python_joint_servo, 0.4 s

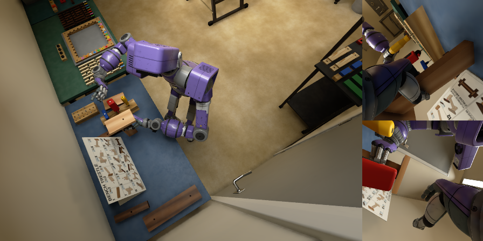R joints -33 50 48 118 -5 50 4, 373 -355 1117, 99 17 2, -16 90 40, 62, tips 15 9 125, 21 86 125, 4 86 125, -12 86 122. L joints 54 21 -76 107 -20 -10 -38, 415 -186 946, 86 -52 0, 52 85 7, 13, tips 14 -23 124, 20 -52 126, 3 -51 125, -12 -51 122. Torso joints 461. Base. Camera 560 411 2111, -29 -23 -93, -49 87 -6
right.servo_j([-0.572, 0.866, 0.833, 2.066, -0.082, 0.873, 0.063])
right.gripper.move(0.062)
right.move_thumb(0.015, 0.009, 0.125)
right.move_index(0.021, 0.086, 0.125)
right.move_middle(0.004, 0.086, 0.125)
right.move_ring(-0.012, 0.086, 0.122)
left.servo_j([0.938, 0.373, -1.325, 1.861, -0.350, -0.174, -0.656])
left.gripper.move(0.013)
left.move_thumb(0.014, -0.023, 0.124)
left.move_index(0.020, -0.052, 0.126)
left.move_middle(0.003, -0.051, 0.125)
left.move_ring(-0.012, -0.051, 0.122)
torso.move(0.461)
base.move(0.000, 0.000, 0.000)

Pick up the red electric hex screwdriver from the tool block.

right.servo_j([-0.542, 0.920, 0.778, 1.787, -0.149, 1.360, -0.031])
right.move_middle(0.004, 0.085, 0.125)
left.servo_j([0.940, 0.373, -1.326, 1.859, -0.348, -0.176, -0.655])
left.gripper.move(0.000)
left.move_thumb(0.018, -0.073, 0.100)
left.move_index(0.017, -0.017, 0.105)
left.move_middle(0.005, -0.037, 0.116)
left.move_ring(-0.011, -0.044, 0.119)
